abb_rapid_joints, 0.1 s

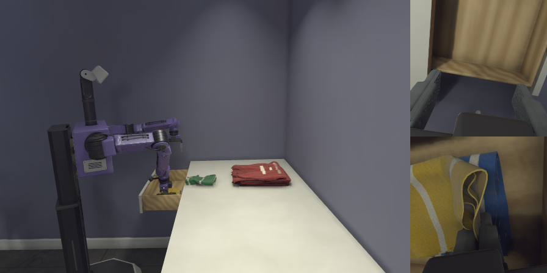R joints 95 7 44 93 -85 -36 122, 443 14 715, 10 22 -97, -40 -89 -24, 8. L joints 76 45 110 70 -58 -119 -50, 602 310 932, -3 -8 -100, -91 41 0, 89. Torso joints 737. Base. Camera 59 -1595 1456, 38 90 -21, 92 -39 -3
T_ROB_R: MoveAbsJ [94.7,6.9,43.9,92.8,-84.9,-36.4,122.3], vmax, fine, tool0;
T_ROB_R: g_MoveTo 7.7;
T_ROB_L: MoveAbsJ [76.3,44.7,110.2,70.3,-57.5,-118.9,-50.4], vmax, fine, tool0;
T_ROB_L: g_MoveTo 88.8;
Set_torso [737.1];
Set_base [0.0,0.0,0.0];

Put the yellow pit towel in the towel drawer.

T_ROB_R: MoveAbsJ [94.9,7.0,43.9,93.0,-84.9,-36.4,122.4], vmax, fine, tool0;
T_ROB_R: g_MoveTo 5.4;
